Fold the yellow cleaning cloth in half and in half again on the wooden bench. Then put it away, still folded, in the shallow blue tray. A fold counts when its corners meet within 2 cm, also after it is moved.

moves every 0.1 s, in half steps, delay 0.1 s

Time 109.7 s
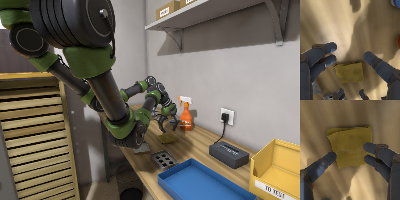C513 R524592469500600500403500475044t500469645i512530647m488530647e478559386 L516585508502599490600498507044t500531645i512470647m488470647e431546458

R493554517500498500500
R495546509
R497540503
R498526499
hold
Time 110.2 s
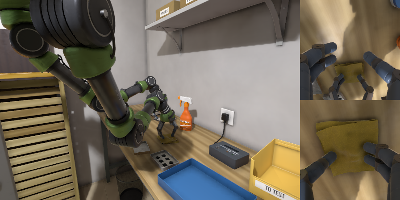C513 R523603472500600500403500474044t500469645i512530647m488530647e478558387 L516585508502599490600498507044t500531645i512470647m488470647e431546458

hold
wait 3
R501500496
hold
Rm500499500
hold
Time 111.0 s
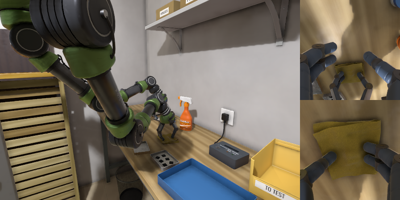C513 R523604472500600500403500474044t500469645i512530647m488531647e478558386 L516585508502599490600498507044t500531645i512470647m488470647e431546458

hold
hold
R501502498
R501504498
hold
R499504498
Rt500500501
R499506498
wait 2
Rt500505500i500496500m500496500
Rt500506500i500495500m500495500
R499504498
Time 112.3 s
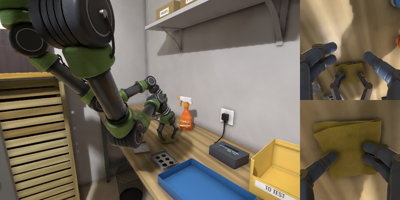C513 R523604472500600500403500474041t500471646i512529646m488529647e478558386 L516585508502599490600498507044t500531645i512470647m488470647e431546458

R499506498t500506500i500495500m500495500
Rt500506500i500495500m500495500
Rt500506500i500495500m500495500
R499504498t500506500i500495500m500495500
Rt500506500i500495500m500495500
